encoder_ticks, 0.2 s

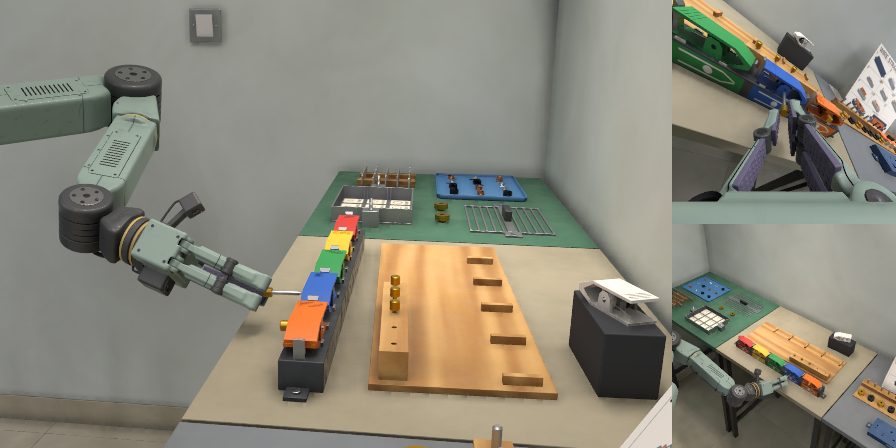R joints -29 97 110 135 -2 -69 38, 695 -316 47, 81 -52 -29, -29 -77 57, 11. Torso joints 610. Base. Camera 584 -1163 350, 24 94 -25, 97 -24 1
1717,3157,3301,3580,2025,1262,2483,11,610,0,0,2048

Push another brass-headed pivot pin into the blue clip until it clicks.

1719,3156,3300,3572,2023,1268,2484,0,610,0,0,2048
